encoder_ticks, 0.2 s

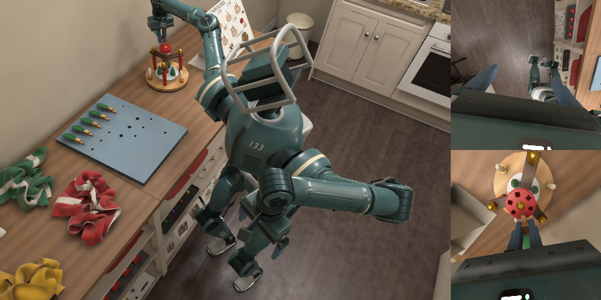R joints 63 126 -85 50 -69 86 -157, -52 -793 208, -2 -3 -100, 99 -17 -1, 13. L joints -5 133 38 99 -41 105 -147, 333 303 449, 0 0 -100, 0 -100 0, 110. Torso joints 430. Base. Camera 674 512 1232, -43 -46 -78, -79 61 8
2768,3486,1078,2612,1268,3025,260,13,1987,3561,2477,3173,1581,3245,375,110,430,0,0,2048

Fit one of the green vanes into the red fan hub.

2769,3485,1077,2610,1269,3026,260,0,1987,3561,2477,3173,1581,3245,375,110,430,0,0,2048
